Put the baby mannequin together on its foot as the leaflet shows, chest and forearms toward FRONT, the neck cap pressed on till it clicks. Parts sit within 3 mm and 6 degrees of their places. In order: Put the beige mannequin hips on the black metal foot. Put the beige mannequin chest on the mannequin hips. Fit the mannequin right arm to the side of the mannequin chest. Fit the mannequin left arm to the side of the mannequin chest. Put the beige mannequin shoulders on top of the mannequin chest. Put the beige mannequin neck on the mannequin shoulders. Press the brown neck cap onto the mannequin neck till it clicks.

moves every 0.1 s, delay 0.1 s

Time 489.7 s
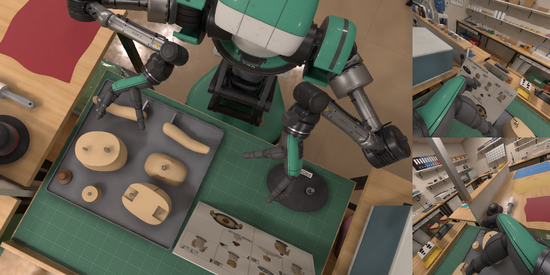C579 R444713300478551417403500526096t515488623i521606624m504606625r487607622l472604602e417709383 L532703263430564468452490587096t515512623i521394624m504394625r487393622l472396602e619722284

hold
R496496494501498500500
R489491485502494500500
R481486477504489500500
R476483472506485500500
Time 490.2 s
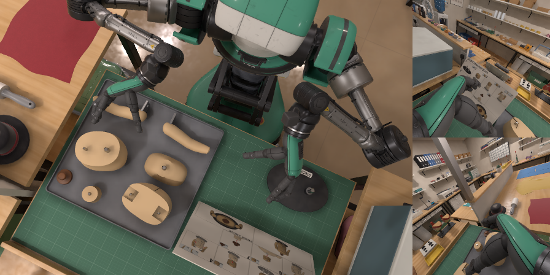C579 R441711296482553417402499520096t515488623i521606624m504606625r487607622l472604602e417710384 L532703263430564468452490587096t515512623i521394624m504394625r487393622l472396602e619722284

R476484475506482500500
R480488483506481500500
R487494496506481500500
R493500507507481500500
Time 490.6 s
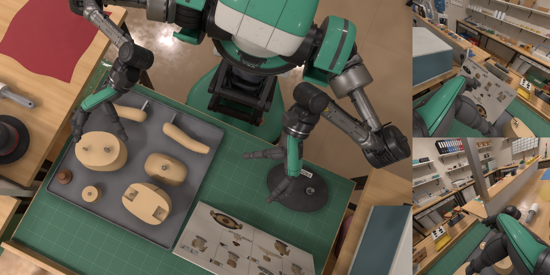C579 R433706287503561420400499496096t515488623i521606624m504606625r487607622l472604602e416713390 L532703263430564468452490587096t515512623i521394624m504394625r487393622l472396602e619722284

R498504514506484500500
R501505517505487500500
R503504513503492500500
hold
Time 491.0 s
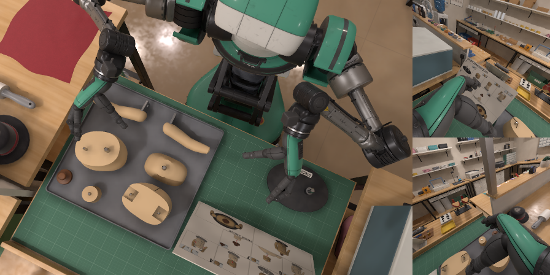C579 R433708293520567428404500474096t515488623i521606624m504606625r487607622l472604602e416718401 L532703263430564468452490587096t515512623i521394624m504394625r487393622l472396602e619722284

hold
hold
hold
B499498499
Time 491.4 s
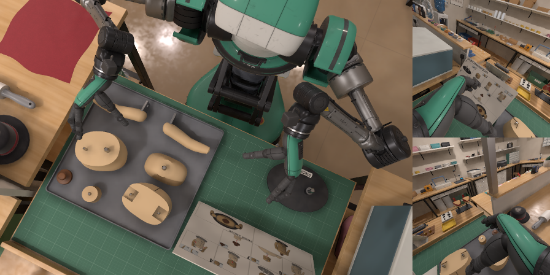C579 R434708293520567428404500473096t515488623i521606624m504606625r487607622l472604602e416718401 L532703263430564468452490587096t515512623i521394624m504394625r487393622l472396602e619722284

B495492497
B489483494
B483474491
B479468488
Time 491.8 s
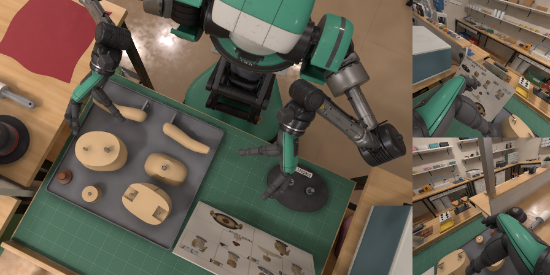C579 R428708300519567428403500475096t515488623i521606624m504606625r487607622l472604602e412718409 L526703268429563470453490588096t515512623i521394624m504394625r487393622l472396602e613722288

B476463487
B473460486
B472458485
B473459484
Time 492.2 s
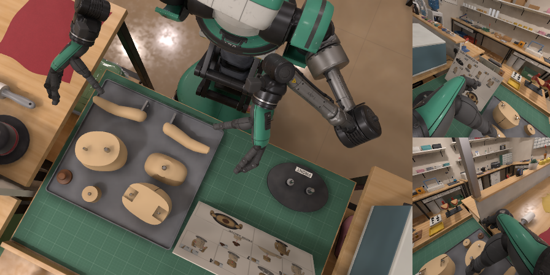C579 R415708318516567428402500478096t515488623i521606624m504606625r487607622l472604602e404718424 L512703282428564472456490589096t515512623i521394624m504394625r487393622l472396602e602722298

B475461486
B478466488
B482473490
B487480492
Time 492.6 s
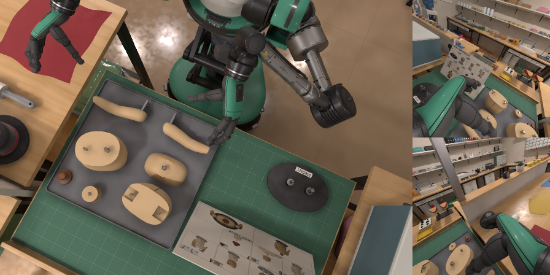C579 R400708340514567427402500482096t515488623i521606624m504606625r487607622l472604602e393718448 L495703300427564475460491591096t515512623i521394624m504394625r487393622l472396602e585722313

B493489496
L502500498
hold
hold
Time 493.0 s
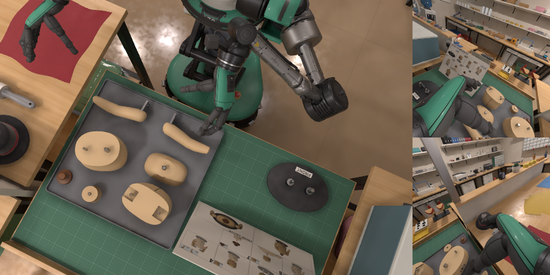C579 R398708343513567427401500483096t515488623i521606624m504606625r487607622l472604602e391718452 L493703303427564475461491591096t515512623i521394624m504394625r487393622l472396602e582722315

hold
hold
hold
hold
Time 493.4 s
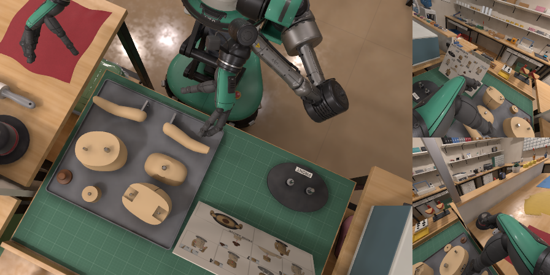C579 R398708343513567427401500483096t515488623i521606624m504606625r487607622l472604602e391718451 L493703303427564475461490592096t515512623i521394624m504394625r487393622l472396602e582722315

hold
Lt500501500i500498500
Lt500507497i500492496m500495498r500498499
Lt498515492i500486492m500487492r500491495l500495497
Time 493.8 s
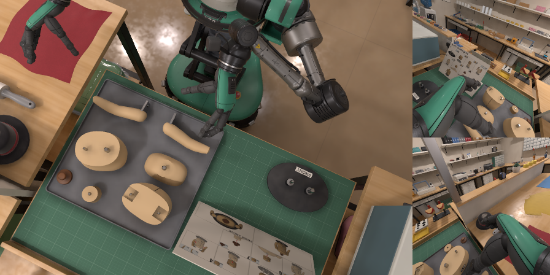C579 R398708343513567427401500483096t515488623i521606624m504606625r487607622l472604602e391718451 L493703302427564475461490591096t515512623i521394624m504394625r487393622l472396602e582722315

Lt500520488i500480487m500484489r500488492l499491494
Lt501518487i500481485m500485488r500480486l498484486
Lt501511490i500488490l498484484
Li500494493m500491493
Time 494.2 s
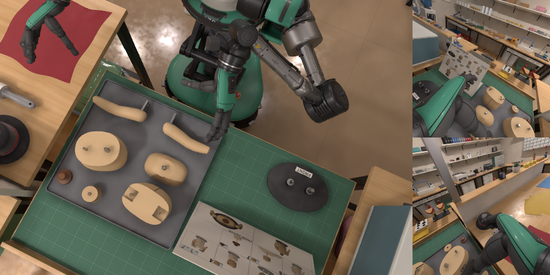C579 R398708343513567427401500483096t515488623i521606624m504606625r487607622l472604602e391718451 L493703302427564475461490591096t515534610i521374611m504376613r487376611l471385594e582722315

Lr500496496
Lt500500499l499495495
L494501498500501499500t500495504i500504504m500504504r500504503l500500501e498496500
L482503495500503497500t500495503i500503502m500502501e495487500
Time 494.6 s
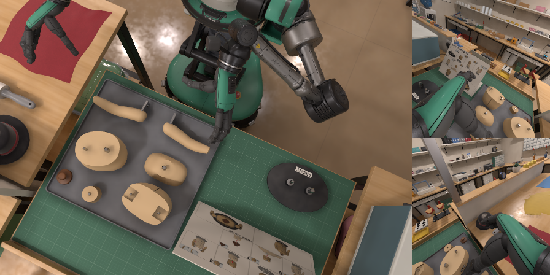C579 R398708343513567427401500483096t515488623i521606624m504606625r487607622l472604602e391718451 L492703302427564476461491592096t515536607i521371608m504370609r487370606l470377585e582721315

L468508490500506494500t500499501i500501501m500502501r500502502l500501501e489482499
L457513486500508491500t500498501i500502501m500501500r500501501l500501501e477486496
L450518484500508490500t500492505i500507504m500504502e466493494
L448521485500508490500t500499502i500500501m500500501e461497495
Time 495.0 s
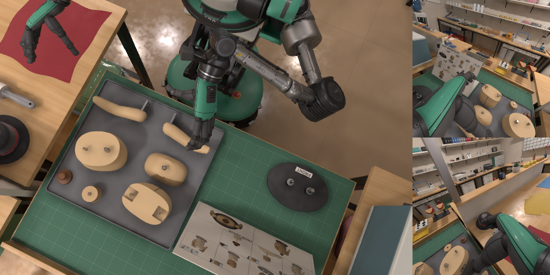C579 R398708343513567427401500483096t515488623i521606624m504606625r487607622l472604602e391718451 L479707298432571482468494595096t515532609i521374610m504373610r487373608l470378587e577716314

L449524487499508491500t500495504i500503502m500501501
L451527489499509491500t500504498i500498499m500500501l500499500
L452531491500508491500t500498501i500502501
L452532492500508491500t500503498i500498499
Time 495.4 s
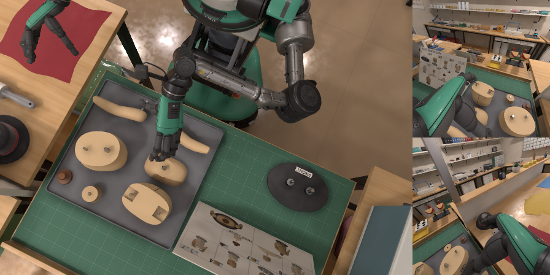C579 R398708343513567427401500483096t515488623i521606624m504606625r487607622l472604602e391718452 L456719293442581490480498598096t515530612i521376612m504374612r487374609l470378588e557717313

L453534494499508491500t500502499i500499500
L455535495499507492500e463505506
L456536497499507493500l500499499e463505508
L457538498500507493500e462507511
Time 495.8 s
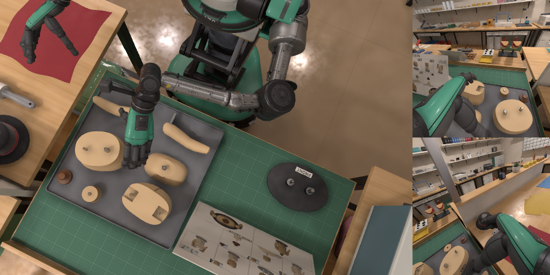C579 R398708343513567427401500483096t515488623i521606624m504606625r487607622l472604602e391719451 L438734291452587496491500600096t515531611i521375612m504375612r487374609l471379589e541719315

L458539499500507492500e461508514
L459540500499506492500
L463539501499506493500
L468534502500505495500e469504518
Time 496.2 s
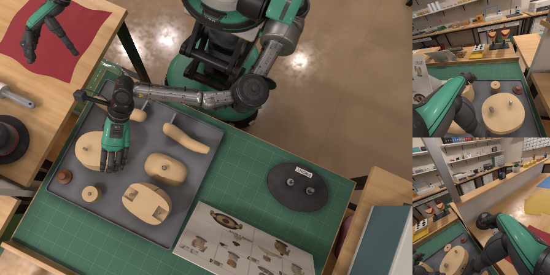C579 R398708343513567427401500483096t515488623i521606624m504606625r487607622l472604602e391718451 L423748291461592500499500600096t515531611i521375612m504375612r487374609l470379588e529721320

L476526501500504497500e477499515
L484517501499502498500e483499512
L491510501499501499500
L496505501
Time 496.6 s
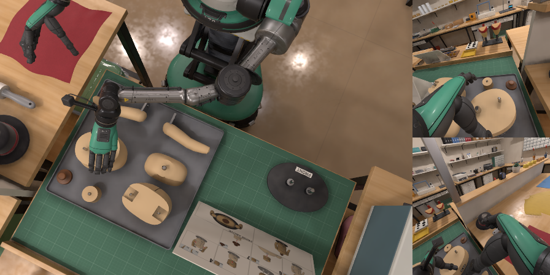C579 R398708343513567427401500483096t515488623i521606624m504606625r487607622l472604602e391718451 L415758291466594502504500600096t515531611i521375612m504375612r487374609l470379588e518722326

L499501500500500500500
hold
hold
L500506500
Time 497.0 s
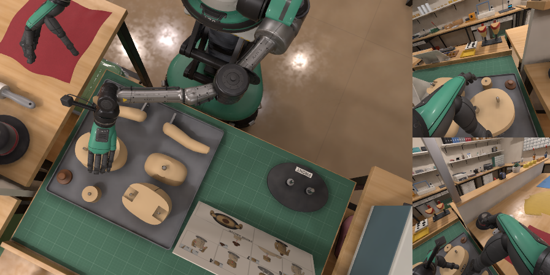C579 R398708343513567427401500483096t515488623i521606624m504606625r487607622l472604602e391718451 L414759291466594502505500600096t515531611i521375612m504375612r487374609l470379588e517723327

L499512500
L498519500500500499500
L497522501
L498523501
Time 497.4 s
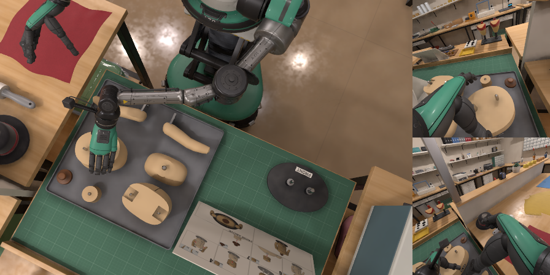C579 R398708343513567427401500483096t515488623i521606624m504606625r487607622l472604602e391718451 L413765291467594502505500600096t515531611i521375612m504375612r487374609l470379588e516725328

L498520500
L499516500
L499511500
L500506501
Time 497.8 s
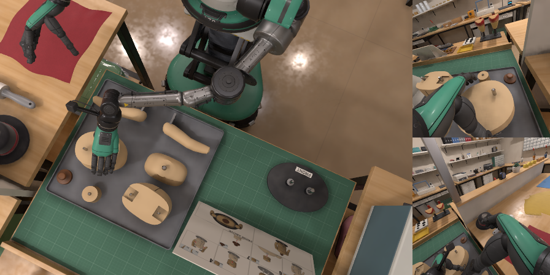C579 R398708343513567427401500483096t515488623i521606624m504606625r487607622l472604602e391718451 L413773291467594501505500600096t515531611i521375612m504375612r487374609l470379588e515729329

L500502501
hold
Lt500498502i500503503m500502502r500503502l501503503
Lt500495503i500506504m500505504r500505504l501505505
Li500506504r500505504
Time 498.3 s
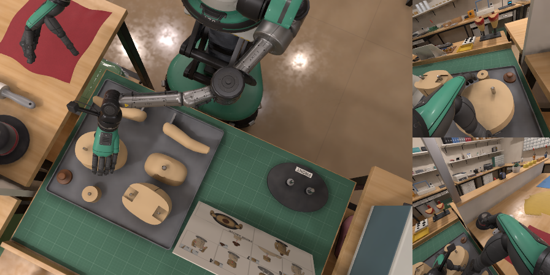C579 R398708343513567427401500483096t515488623i521606624m504606625r487607622l472604602e391718451 L413773291467594501505500600096t515531612i521376612m504375613r487375609l471379589e515730329

Lt500497502i500507504m500505504r500505504l501504504
Li500504503m500505503r500505504l500504504
Lt500499501i500504503m500505504r500505504l500504504
Lt500498501i500504502m500505503r500506504l500505504
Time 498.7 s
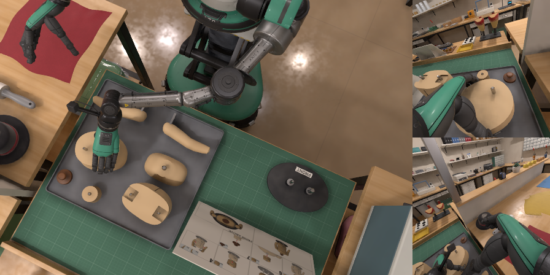C579 R398708343513567427401500483096t515488623i521606624m504606625r487607622l472604602e391718451 L412773292467594501505500600096t515526615i521384618m504382618r488382615l472386595e515730329

Lt500496502i500505503m500505503r500506504l500505504
Lt500495503i500504503m500505503r500507503l500504503
Lt500495503i500498499m500505503r500506503l500504503
Lt500496503m500499500r500506502l500506504
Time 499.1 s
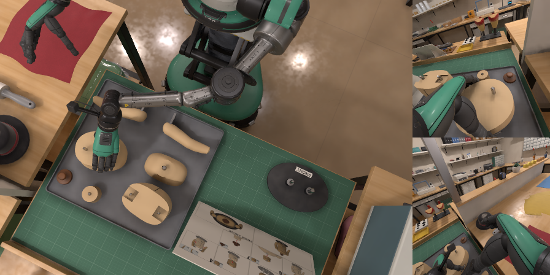C579 R398708343513567427401500483096t515488623i521606624m504606625r487607622l472604602e391718451 L413773291467594501505500600096t515523617i521387620m504387621r488388619l472391599e515730329

Lt500496502m500499499r500499500l500506504
Lt500496502m500498499r500499499l500505503
L500500500m500501500r500501500l500498499
Lt500487504i500506503m500505502
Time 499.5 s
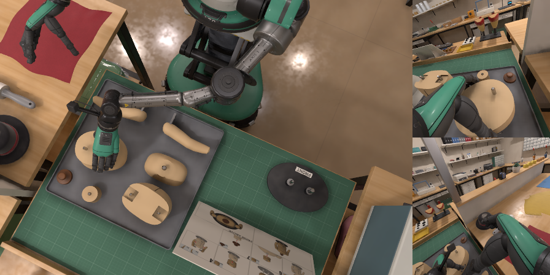C579 R398708343513567427401500483096t515488623i521606624m504606625r487607622l472604602e391718451 L413773292467594501505500600096t515518620i521385618m504387622r487390620l471397603e515730329

Lt500474505i500513504m500509502r500503501
Lt501464505i500517505m500511502r500504501
Lr500505502
Lt500466504m500512502l500501501
Li499514504r501506502
Lr501507502
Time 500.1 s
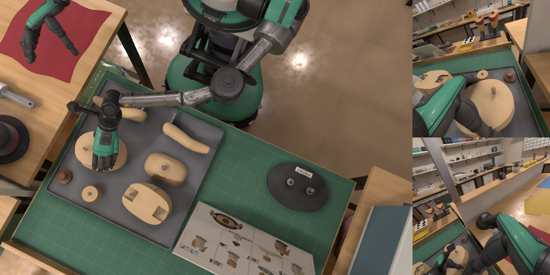C579 R398708343513567427401500483096t515488623i521606624m504606625r487607622l472604602e391718451 L413773292467594502505500600096t516514622i521389620m504388622r487390620l472395602e515730329

Ll500501500
hold
L500500500
L500496499499500500500t497468503i500516504m501513502l500498499
L499491499
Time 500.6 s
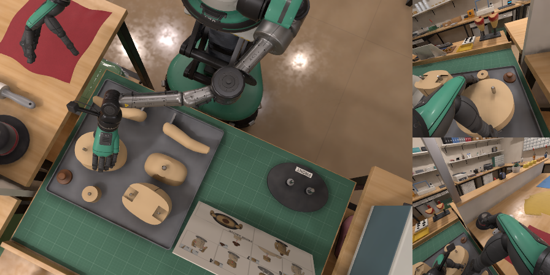C579 R398708343513567427401500483096t515488623i521606624m504606625r487607622l472604602e391718451 L413773292467594502505500600096t517514622i521388620m503388622r487390620l472396602e515730329

L499481500
L500473501e500485500
L501471501t496469503i500517505r501508502
L501476500
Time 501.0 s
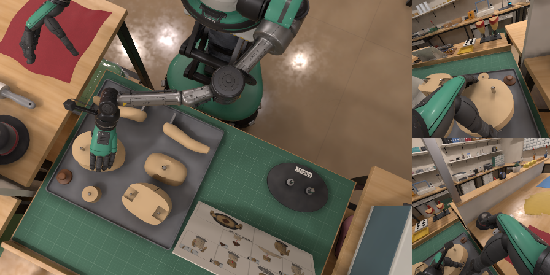C579 R398708342513567427401500483096t515488623i521606624m504606625r487607622l472604602e391718451 L412767291467594501505500600096t516513622i521388620m504387622r487389620l472394601e515727329

L500486500
hold
hold
hold
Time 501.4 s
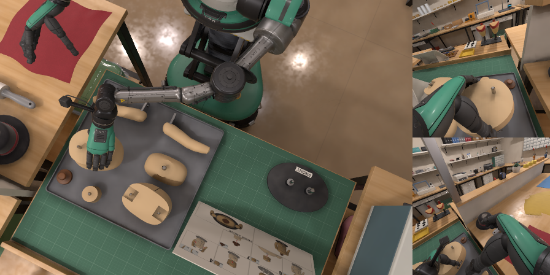C579 R398708343513567427401500483096t515488623i521606624m504606625r487607622l472604602e391718451 L412761291467594501505500600096t515514622i521388620m504387622r487389620l472394601e515724329

hold
hold
L501498501
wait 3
L509492497500501500500t498470503i499517505r501509502
L519484494
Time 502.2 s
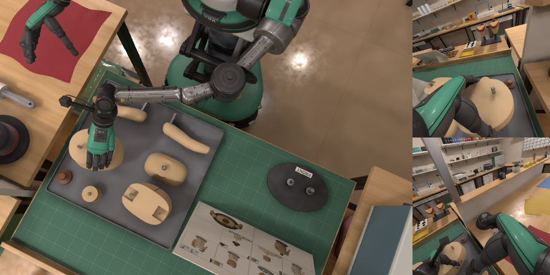C579 R398708343513567427401500483096t515488623i521606624m504606625r487607622l472604602e391718451 L413760291467594502505500600096t515514622i521388620m504387622r487389620l472394601e516723328

L533476488500502501500
L542471486500504501500e543489474
L548469483500504500500e548488476
L549470484500504500500e547490481
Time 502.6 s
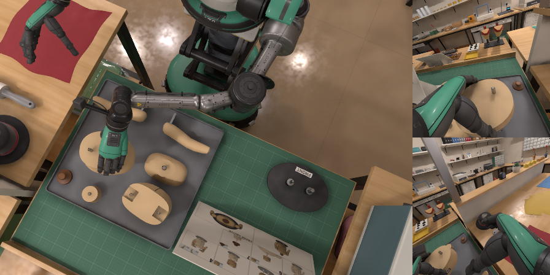C579 R398708342513567427401500483096t515488623i521606624m504606625r487607622l472604602e391719451 L429750286466594502509501600096t515514622i521388620m504387622r487389620l472394601e532720318

L550473485501504500500e548493485
L551475485501504499500e549494489
L553478486501504499500e548497491
L553479486500504500500e548498494
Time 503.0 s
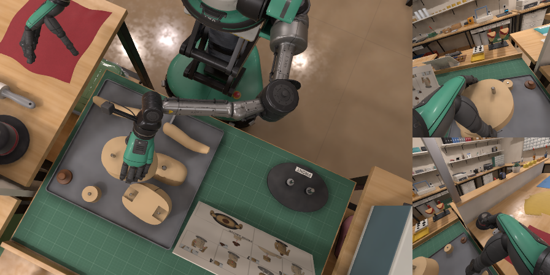C579 R398708343513567427401500483096t515488623i521606624m504606625r487607622l472604602e391718452 L449740280467594505515500599096t515514622i521388620m504387622r487389620l472394601e552717313

L554481486500504500500e548501497
L555483486500504500500e548500501
L556487488501504499500e547502504
L557488489501504500500t498471503m501514503e546502507
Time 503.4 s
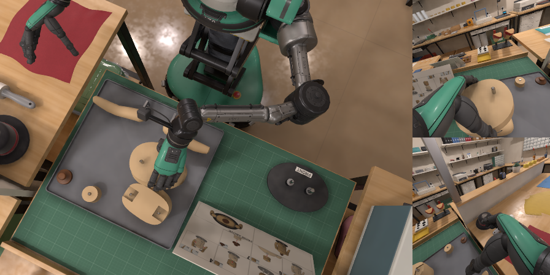C579 R398708342513567427401500483096t515488623i521606624m504606625r487607622l472604602e391718451 L469735275467594506519500598096t515514622i521388620m504387622r487389620l472394601e567718313

L557492489501504500500e546504510
L557494489500504500500e545504513
L557496490500504500500
L557498491501504500500
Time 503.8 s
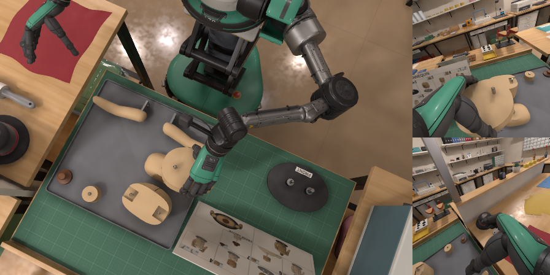C579 R398708342513567427401500483096t515488623i521606624m504606625r487607622l472604602e391718452 L492732270467594508525500597096t515514622i521388620m504387623r487389620l472394601e587719317

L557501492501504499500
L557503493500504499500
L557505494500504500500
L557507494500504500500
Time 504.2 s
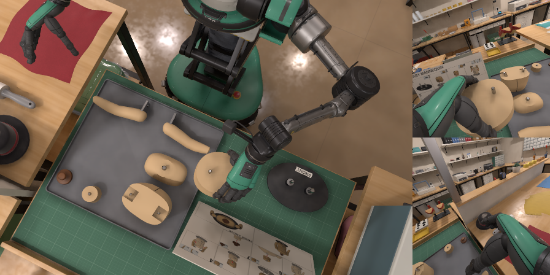C579 R398708343513567427401500483096t515488623i521606624m504606625r487607622l472604602e391718452 L518733267468594511531499595096t515514622i521388620m504387623r487389620l472394601e607723328

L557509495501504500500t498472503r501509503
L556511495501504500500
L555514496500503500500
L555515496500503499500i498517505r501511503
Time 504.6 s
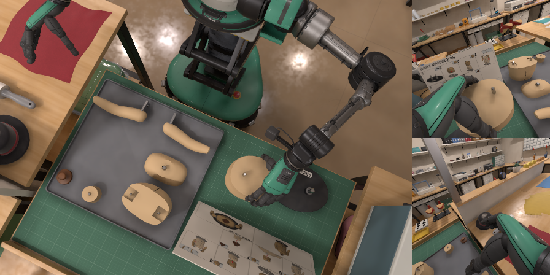C579 R398708343513567427401500483096t515488623i521606624m504606625r487607622l472604602e391718452 L538738265468594514536499593096t515514622i521388620m504387623r487389620l472394601e616724336

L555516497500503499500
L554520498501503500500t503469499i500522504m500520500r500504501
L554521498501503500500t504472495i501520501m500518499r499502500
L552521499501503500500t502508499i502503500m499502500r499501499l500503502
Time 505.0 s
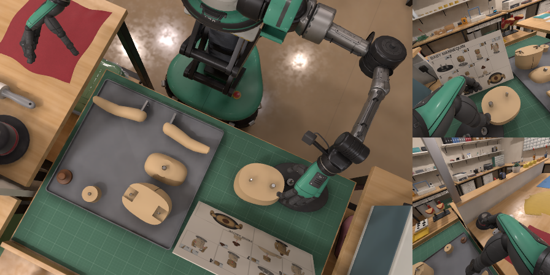C579 R398708343513567427401500483096t515488623i521606624m504606625r487607622l472604602e391718452 L563746263469594515541499591043t515472624i520417627m505413625r488400623l472394601e626724350

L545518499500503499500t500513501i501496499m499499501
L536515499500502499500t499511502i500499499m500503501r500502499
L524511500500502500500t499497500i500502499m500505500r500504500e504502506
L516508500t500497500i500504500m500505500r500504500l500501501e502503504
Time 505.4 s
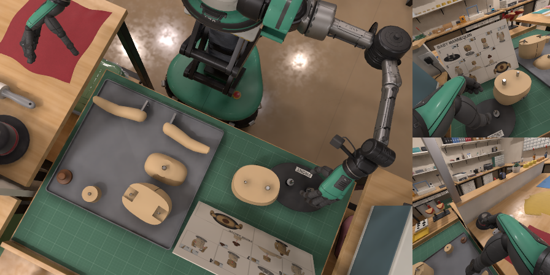C579 R398708343513567427401500483096t515488623i521606624m504606625r487607622l472604602e391718452 L579753263470594516544498590051t515482625i521417625m504415625r488403622l472397603e629723356

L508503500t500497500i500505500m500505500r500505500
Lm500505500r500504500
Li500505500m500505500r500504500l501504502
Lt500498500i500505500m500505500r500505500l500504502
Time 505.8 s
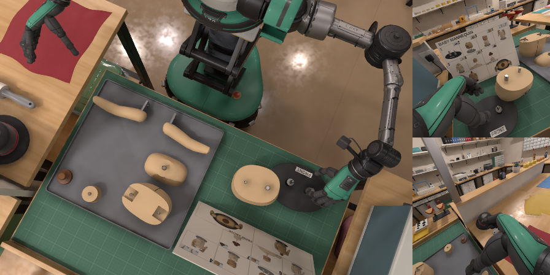C579 R398708343513567427401500483096t515488623i521606624m504606625r487607622l472604602e391718451 L581753263470594516544499590043t515479625i521422625m504420625r488408622l472400605e629723356

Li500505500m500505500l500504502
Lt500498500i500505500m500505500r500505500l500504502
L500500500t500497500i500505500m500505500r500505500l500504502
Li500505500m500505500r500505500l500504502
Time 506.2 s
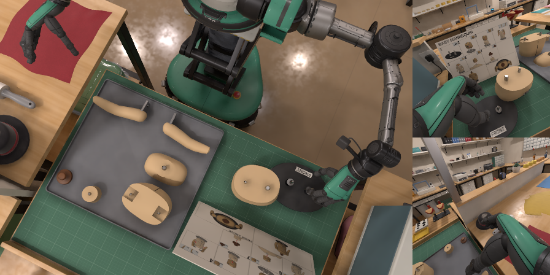C579 R398708343513567427401500483096t515488623i521606624m504606625r487607622l472604602e391718451 L581753263470594516544499590035t515477625i521428625m504426625r488414622l472405607e629723356

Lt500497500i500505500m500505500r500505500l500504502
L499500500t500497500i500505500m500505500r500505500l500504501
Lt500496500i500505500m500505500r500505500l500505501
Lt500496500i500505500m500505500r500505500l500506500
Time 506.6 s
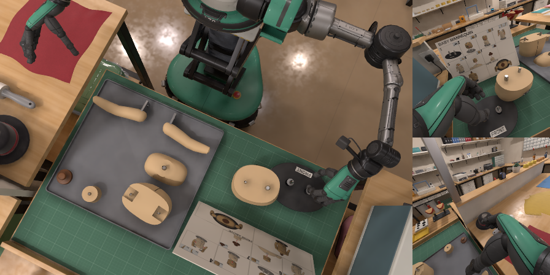C579 R398708343513567427401500483096t515488623i521606624m504606625r487607622l472604602e391718451 L580754263470594516544499590027t515474625i521433625m504432625r488420622l472411609e629723356

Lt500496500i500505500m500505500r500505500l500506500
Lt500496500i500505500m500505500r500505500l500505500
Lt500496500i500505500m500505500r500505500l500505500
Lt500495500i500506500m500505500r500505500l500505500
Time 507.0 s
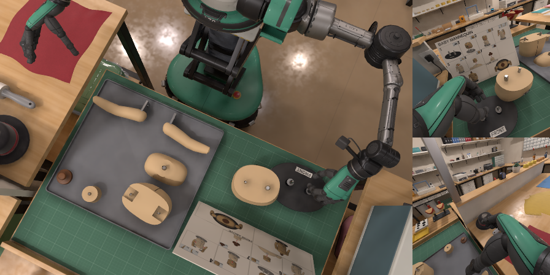C579 R398708343513567427401500483096t515488623i521606624m504606625r487607622l472604602e391718451 L580754263470594516544499590014t515469625i521440626m504439626r488426622l472419609e629723356

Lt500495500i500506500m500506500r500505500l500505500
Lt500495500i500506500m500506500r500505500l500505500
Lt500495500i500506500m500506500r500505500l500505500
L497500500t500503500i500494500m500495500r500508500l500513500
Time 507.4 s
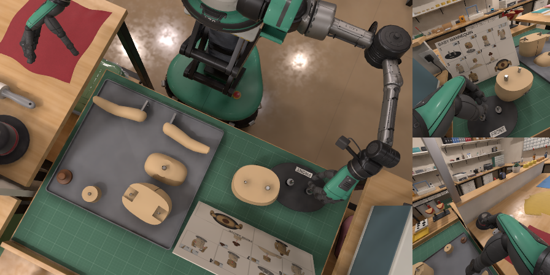C579 R398708343513567427401500483096t515488623i521606624m504606625r487607622l472604602e391718451 L580754263470594516544499590003t515464625i521446626m504445626r488432622l472424609e629723356

L486501500500498499500t500510499i500485500m500489499r500501500l500506500
L472502500500496498500t500516500i500481500m500487500r500493500l500497500
L458503500499495497500t500518500i500481500m500487500r500487500l500487500
L449504500499494496500t500519500i500482499m500485500r500482500l500483500
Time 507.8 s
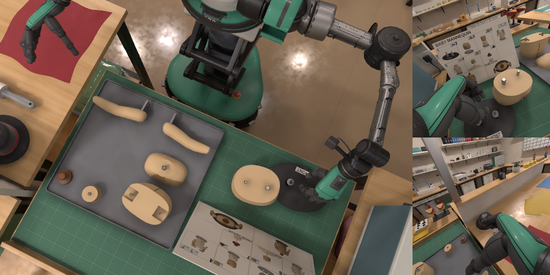C579 R398708343513567427401500483096t515488623i521606624m504606625r487607622l472604602e391718451 L573754263471594515541498591026t515474625i521432626m504435625r488431622l472429609e628724355

L445505500499493496500t500519499i500482499m500482500r500486500l501486500
L447506500500492496500t500519499i500482499m500479500r500484500l501487498
L454506499499493497500t500518500i500482500m500477500r500481500l500488496
L463505499499495498500t500518499i500486500m500479500r500481500l500486494
